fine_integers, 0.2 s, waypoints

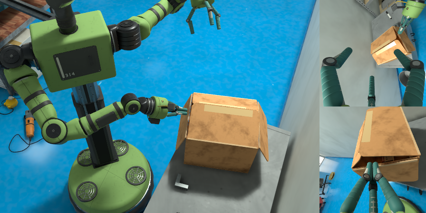R 351 344 239, 12 89 -45, 98 -17 -8, 2. L 239 468 524, 78 -8 -62, -42 -80 -42, 102. Camera 1064 -2 1236, -60 21 -77, 33 94 -1
35116,34424,23883,-17052,-13690,-9781,238,23908,46778,52389,-25176,8766,-12468,10200

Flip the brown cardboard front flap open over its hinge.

35396,35814,22983,-16629,-13542,-9656,611,23901,46789,52388,-25176,8764,-12468,10200
